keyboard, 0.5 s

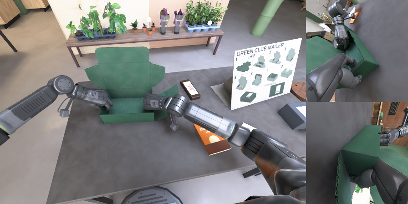R -5 566 472, -2 61 79, -99 6 -8, 0, tips 17 38 124, 21 50 126, 6 49 125, -10 43 55, -22 42 51. L -237 549 415, -1 96 26, -100 0 -6, 9, tips 15 -35 122, 24 -59 125, 6 -58 124, -10 -43 56, -22 -42 51. Base. Head -10 48. Camera 596, 1 77 64, 100 -1 0

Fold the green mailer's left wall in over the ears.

R> r1 s1 L> d2 f14 s2 j1 x8 middle 0 -1 1
